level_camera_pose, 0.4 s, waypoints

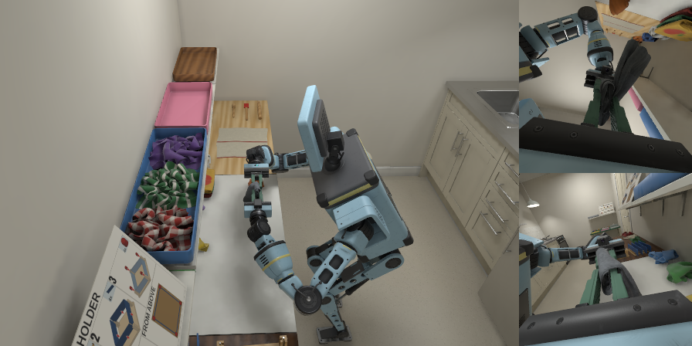R 7 1065 1253, 4 11 -99, -100 1 -4, 18. L 7 1069 1214, -4 -7 100, -100 1 -4, 18. Base. Camera 1348, 1 62 78, 100 -2 0
R502766563504511401400501496018 L502767553496493600400501496018 B500500500

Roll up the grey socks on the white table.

R502766565504511401400501496018 L502767553496493600400501496016
